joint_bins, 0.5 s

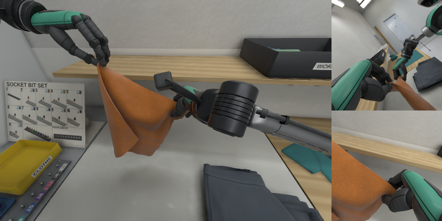R joints 79 35 -66 130 32 -84 95, 469 38 1073, 29 46 -84, 96 -8 28, 0, tips 15 43 123, 23 55 125, 4 55 125, -13 49 122, -28 51 110. L joints 70 53 -17 93 126 -93 -37, 441 212 1224, 4 -50 -87, -7 86 -50, 0, tips 17 -45 122, 22 -57 125, 4 -53 124, -13 -50 122, -28 -53 109. Torso joints 242. Base. Head 8 28. Camera 147 13 1310, 81 12 -58, 14 -99 -2

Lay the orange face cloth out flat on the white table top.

147 130 121 134 136 107 106 0 128 128 128 128 128 128 128 128 128 128 128 128 128 128 128 89 139 145 142 133 143 113 0 128 128 128 128 128 128 128 128 128 128 128 128 128 128 128 129 128 128 128 128 128
